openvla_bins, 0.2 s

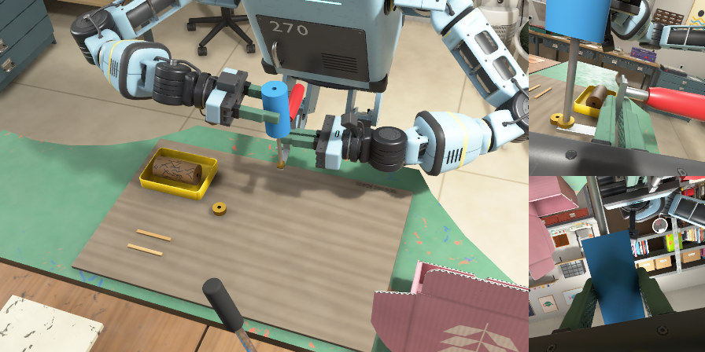R 23 -127 1118, 96 24 -14, 27 -70 66, 47. L 44 -82 1239, -96 -14 22, 25 -72 65, 5. Base. Camera 991, -7 -69 -72

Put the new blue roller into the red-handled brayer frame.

128 130 130 128 128 128 87 128 128 128 128 128 128 0 128 128 128
